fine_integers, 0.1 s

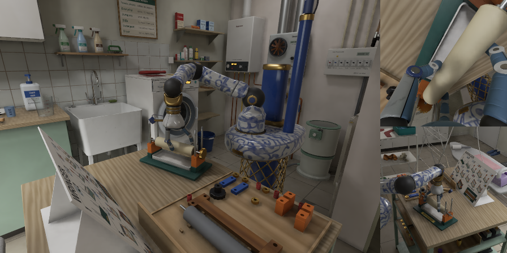R 496 -111 95, 1 0 -100, -97 -23 -1, 100, tips 0 -11 148, 71 43 145, -67 43 144. Base. Camera 1005 517 444, -66 -69 -30, -72 69 1
49573,-11078,9547,-24554,19484,-72,10024,0,-1138,14822,7098,4304,14452,-6728,4324,14444,0,0,0

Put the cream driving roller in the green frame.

49580,-11082,9122,-24563,19494,-64,8570,0,389,14005,7227,3749,14549,-6034,3219,14751,-2,14,2
